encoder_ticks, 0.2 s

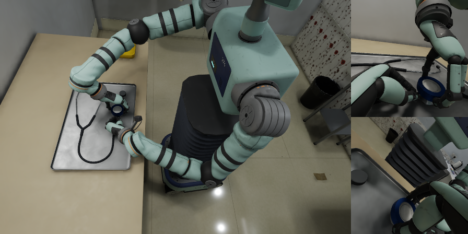R joints 78 19 -67 55 148 -125 -73, 468 -24 840, 0 0 -100, -98 22 0, 49, tips 12 8 105, 18 70 106, 3 70 106. L joints 18 14 -19 102 65 -57 48, 474 13 821, -9 -83 -54, -99 11 0, 0, tips 13 -35 104, 14 -47 106, 5 -38 52. Torso joints 231. Base. Camera 396 479 1561, -20 -51 -83, -98 16 13
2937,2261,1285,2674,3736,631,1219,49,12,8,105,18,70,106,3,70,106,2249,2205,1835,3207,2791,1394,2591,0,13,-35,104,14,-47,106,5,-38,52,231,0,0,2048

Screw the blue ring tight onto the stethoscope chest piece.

2884,2341,1326,2796,3639,830,1350,32,14,32,101,17,54,104,3,61,104,2249,2205,1835,3208,2789,1393,2592,0,20,-76,76,24,-4,74,5,-37,53,231,0,0,2048
